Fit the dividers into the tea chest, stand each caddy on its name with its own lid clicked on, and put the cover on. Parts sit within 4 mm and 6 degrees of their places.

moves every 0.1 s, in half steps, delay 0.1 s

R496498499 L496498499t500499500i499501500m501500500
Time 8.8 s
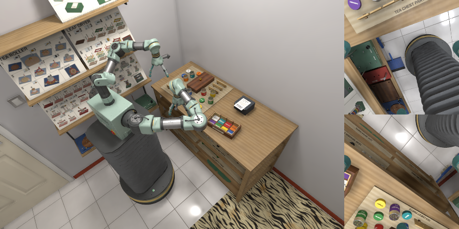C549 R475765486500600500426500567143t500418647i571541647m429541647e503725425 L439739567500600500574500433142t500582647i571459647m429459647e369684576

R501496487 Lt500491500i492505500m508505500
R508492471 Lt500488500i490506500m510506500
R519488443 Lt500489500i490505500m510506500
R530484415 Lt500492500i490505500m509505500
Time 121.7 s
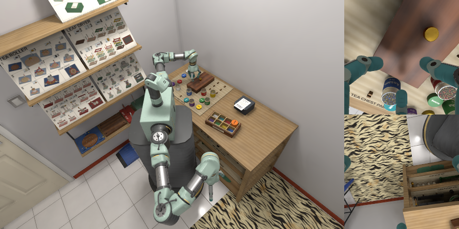C549 R510760349500600500505500600143t500418647i571541647m429541647e459723307 L503794610500600499597500522058t500537647i532481646m468481647e434729596

L425498632
L425498632
L425496633
L427498632e517494505
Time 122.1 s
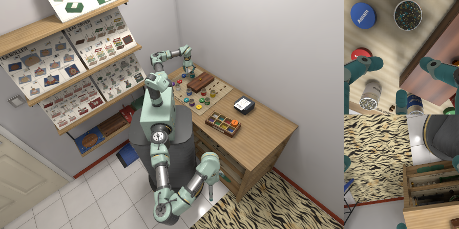C549 R510760349500600500505500600143t500418647i571541647m429541647e459723307 L494794627500600499597500522058t500537647i532481646m468481647e432728595

L430504625e529500508
L445522599e532510506
L460534568
L477532536
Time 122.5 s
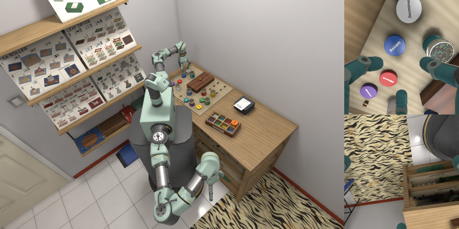C549 R510760350500600500505500600143t500418647i571541647m429541647e459723307 L484796645500600499597500522058t500537647i532481646m468481647e435728596

hold
L493506506
hold
L498498499
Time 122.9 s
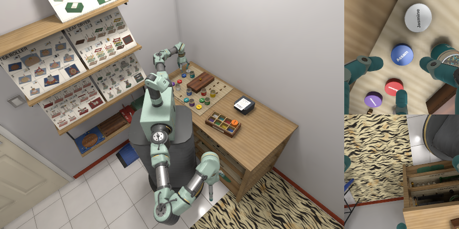C549 R510760350500600500505500600143t500418647i571541647m429541647e459723307 L482799649500600500597500522058t500537647i532481646m468481647e437729596

hold
L499500497
L499514497
L500532496
L499552497
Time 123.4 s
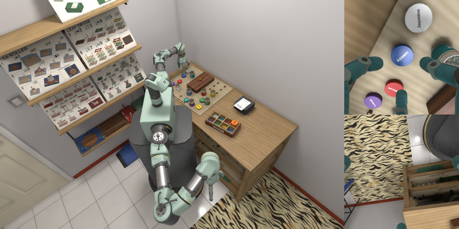C549 R510760349500600500505500600143t500418647i571541647m429541647e459723307 L482801649500600500597500522058t500537647i532481646m468481647e437729596

L499566497
L499570497
L499568497e519526501
L499558497
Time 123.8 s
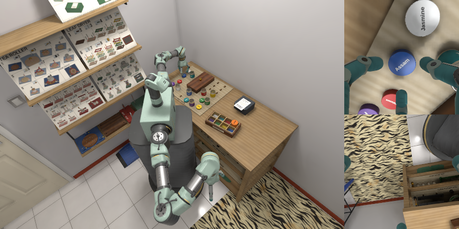C549 R510760350500600500505500600143t500418647i571541647m429541647e459723307 L482811649500600500597500522058t500537647i532481646m468481647e439732596

L498548499
L498532499
L498516499502500501500
hold
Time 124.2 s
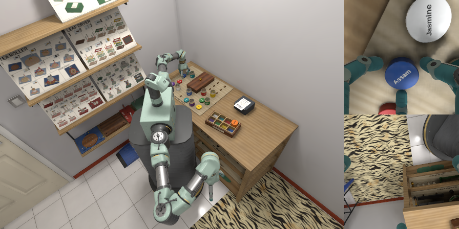C549 R510760350500600500505500600143t500418647i571541647m429541647e459723307 L482818649500600500597500522058t500537647i532481646m468481647e442735596

hold
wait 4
L497498497
hold
hold
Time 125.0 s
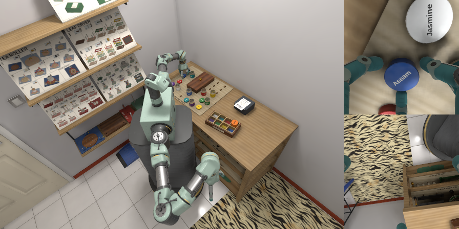C549 R510760349500600500505500600143t500418647i571541647m429541647e459723307 L482819648499600500597500522058t500537647i532481646m468481647e442735596

Lm499500500
L499498497t500501500
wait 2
Lt500495500i497502500m503502500
Li496502500m504502500
Lt500494500i496502500
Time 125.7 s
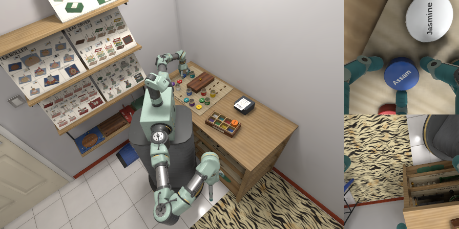C549 R510760349500600500505500600143t500418647i571541647m429541647e459723307 L482819648500600500597500522057t500536647i532482646m469482646e441735596

Lt500494500i496502500m504502500
Lt500494500i496502500m504502500
Lt500494500i496502500m504502500
Lt500494498i493504498m507504498
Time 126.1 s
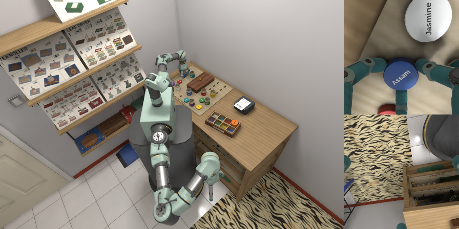C549 R510760349500600500505500600143t500418647i571541647m429541647e459723307 L483818648500600500597500522046t500530647i527484647m473484647e441735596

Lt500484493i480512491m520512491
Lt500474487i469518482m531519481
Lt500473486i467520479m534520479
L498494499
L498472499t500475487i467519480m533519480
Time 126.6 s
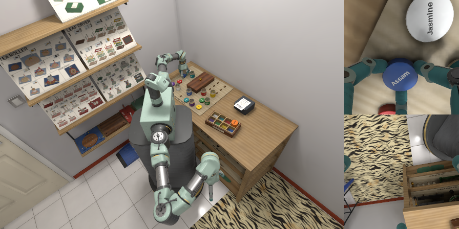C549 R510760350500600500505500600143t500418647i571541647m429541647e459723307 L482819648500600500597500522042t500527646i526485646m475485646e441735596

L498446499
L499412497
L504392491500502500500
L524402462500506500500e469474496
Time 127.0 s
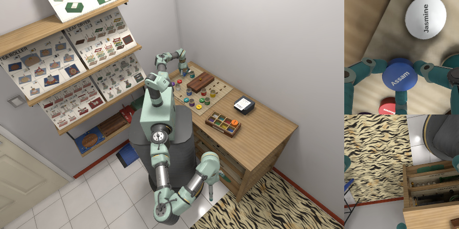C549 R510760350500600500505500600143t500418647i571541647m429541647e459723307 L482813648500600500597500522042t500526646i526485646m475485646e440733596

L550426430500512500500
L570456401500518500500
L583476385500522500500
L587486375500522500500
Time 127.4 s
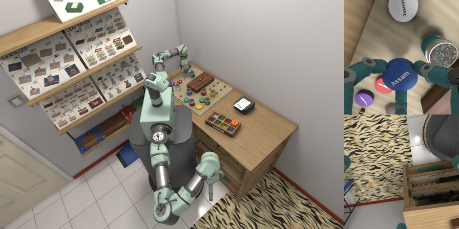C549 R510760349500600500505500600143t500418647i571541647m429541647e459723307 L488801640500600500598500518042t500526646i526485646m475485646e435729596

L588492372498524499500e525502503
L589494370498524499500e536506506
L591494371498524499500
L591494371498522499500
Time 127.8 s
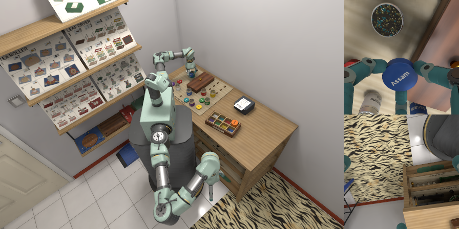C549 R510759349500600500505500600143t500418647i571541647m429541647e459723307 L502799622500600500600500505042t500526646i526485646m475485646e437729596

L590494373498522499500
L587494375498522499500
L582496382500522500500
L568494400501518498500
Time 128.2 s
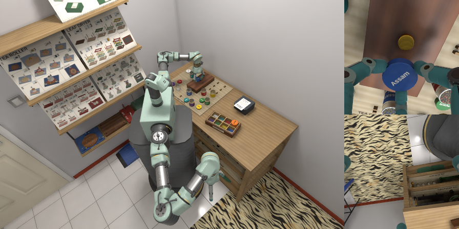C549 R510760349500600500505500600143t500418647i571541647m429541647e459723307 L516799603500600500600500494042t500526646i526485646m475485646e447728597

L553496422499514497500
L531496450
L515496474498504499500t500476489i466518480
hold
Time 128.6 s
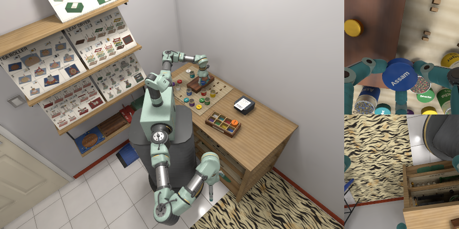C549 R510760349500600500505500600143t500418647i571541647m429541647e459723307 L525799589500600500599500485042t500526646i526485646m475485646e456728598

hold
hold
Lm534518479
L498498499 B500499501
B498492511
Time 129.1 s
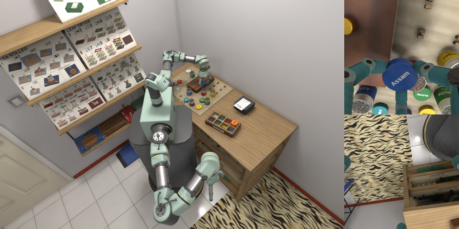C549 R510760349500600500505500600143t500418647i571541647m429541647e459723307 L526799588500600500599500485042t500526646i526484646m474485646e457727597

B494480528
B491467546
B490459556
B490459556
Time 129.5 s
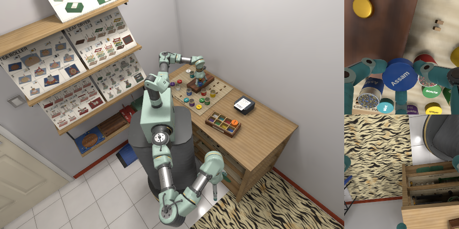C549 R516759349500600499497501600143t500418647i571541647m429541647e466723301 L515800588500600499600500492042t500526646i526484646m475484646e445727591

B491466547
B494479529
hold
hold
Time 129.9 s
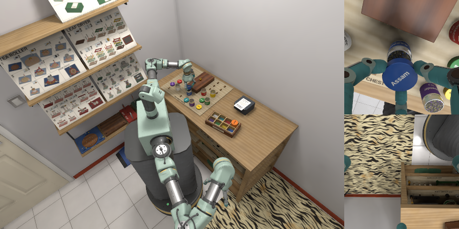C549 R524760342500600501484499599143t500418647i571541647m429541647e483723292 L491797579500600501600500505042t500526646i526484646m475484646e422727577

hold
hold
hold
hold
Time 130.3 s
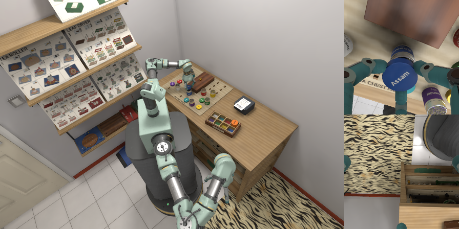C549 R525759346500600499484500599143t500418647i571541647m429541647e483723293 L492799583500600499600500505042t500526646i526484646m475484646e422727577

hold
hold
hold
hold
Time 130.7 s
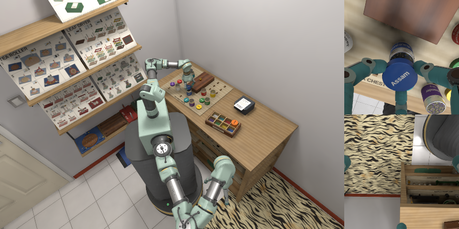C549 R525760344500600500484500599143t500418647i571541647m429541647e483723292 L492798581500600500600500505042t500526646i526484646m475484646e422727577

hold
hold
hold
hold
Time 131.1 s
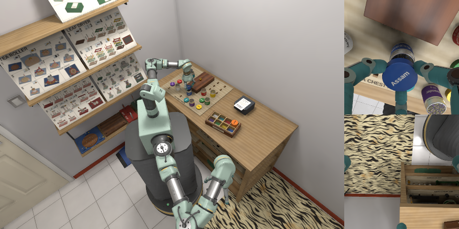C549 R525760345500600500484500599143t500418647i571541647m429541647e483723292 L492799581500600500600500505042t500526646i526484646m475484646e422727577

L501510498
L503520497
L503528497
L503530497i466518479m535517479
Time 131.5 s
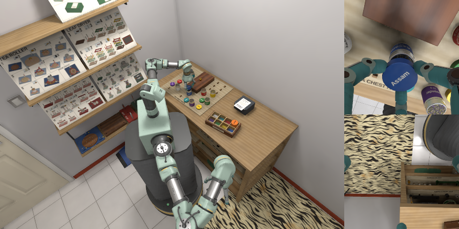C549 R525760344500600500484500599143t500418647i571541647m429541647e483723292 L492800581500600500600500505042t500526646i526484646m475484646e423727577

L501526498
L499522497
L498514499
hold
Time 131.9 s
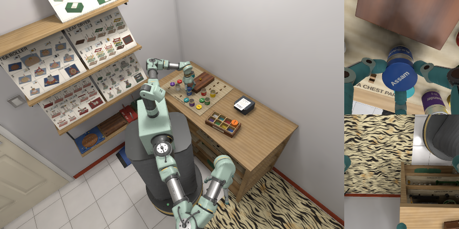C549 R525760345500600500484500599143t500418647i571541647m429541647e483723292 L493804581500600500600500505042t500526646i526484646m475484646e424728577

L498502499
hold
hold
hold
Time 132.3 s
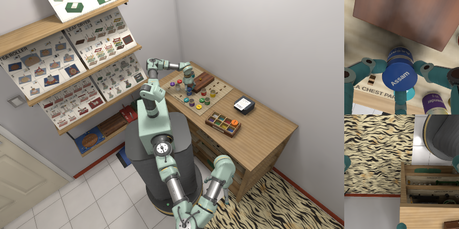C549 R525760344500600500484500599143t500418647i571541647m429541647e483723292 L493806581500600500600500505042t500526646i526484646m475484646e425728577

L498506499t500467481i455523465m544524465
L498516499t500464478i453525460m546526460
L498524499
L498528499
L498530499
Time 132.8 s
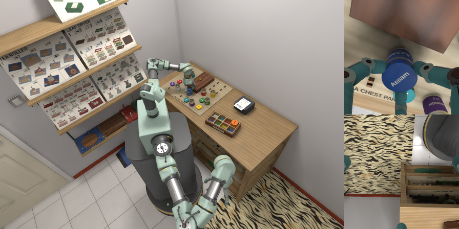C549 R525760344500600500484500599143t500418647i571541647m429541647e483723292 L493807581500600500600500505041t500525645i526484645m475484645e425728577

L496534499
L496534499499500502500t500463476i455527463m544527463
L496530500
L496516500
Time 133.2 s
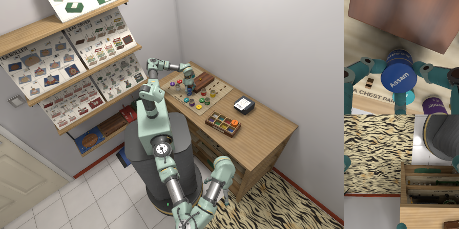C549 R524760344500600500484500599143t500418647i571541647m429541647e483723292 L493808581501600501600499506040t500525644i527484645m476484644e426728577

L496500500
L496484500
L496468500
L496456500
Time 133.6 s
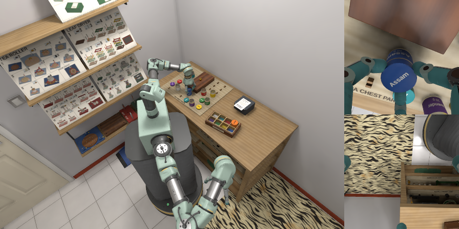C549 R525760344500600500484500599143t500418647i571541647m429541647e483723293 L493808581499600500600501505041t500525644i527485645m476484645e426728577

L496448499
L497460497
hold
L498488499
